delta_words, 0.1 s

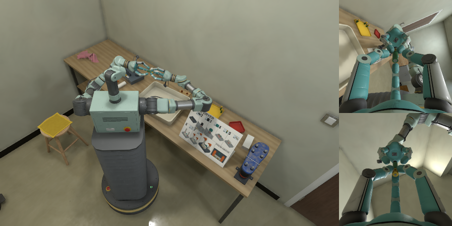R -80 1022 1306, -96 -10 25, -15 -59 -80, 8, tips 0 -13 146, 11 6 147, -10 6 146. L -119 1018 1317, 96 11 -27, 14 -99 8, 33, tips 0 25 147, 21 -12 147, -21 -12 147. Base. Camera 1429, 4 75 66, 100 -5 0

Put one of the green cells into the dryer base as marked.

R right 0 close 8t500515492i482487488m516490490 L right 0 close 10t500494500i495502500m505502500 B500500500
